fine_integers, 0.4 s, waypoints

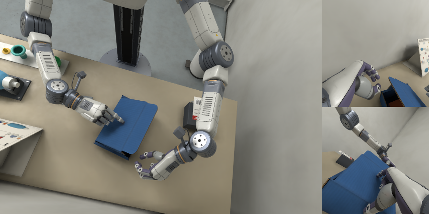R 585 121 901, 15 66 -74, 16 72 68, 65, tips 15 -7 124, 15 102 125, 6 43 74, -10 40 66, -21 39 59. L 722 265 976, -8 -68 -73, -97 21 -10, 11, tips 16 -35 123, 23 -60 124, 6 -61 124, -10 -40 65, -21 -39 59. Camera 745 223 1612, -34 10 -93, -20 96 18
58530,12094,90056,3169,28339,11063,6453,1512,-672,12437,1467,10214,12465,624,4346,7386,-957,4045,6561,-2083,3932,5931,72178,26484,97558,15431,-19928,7176,1067,1551,-3498,12253,2335,-6018,12430,609,-6113,12414,-999,-4018,6496,-2109,-3913,5899

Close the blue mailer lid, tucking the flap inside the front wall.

58699,12925,89093,3320,29517,8161,6329,1513,-655,12442,1502,10006,12529,541,4359,7456,-964,4029,6530,-2108,3942,5919,69952,24024,93878,15620,-22617,9375,0,1693,-4800,11899,2208,-5305,12307,536,-5350,12189,-997,-4015,6154,-2045,-3940,5540
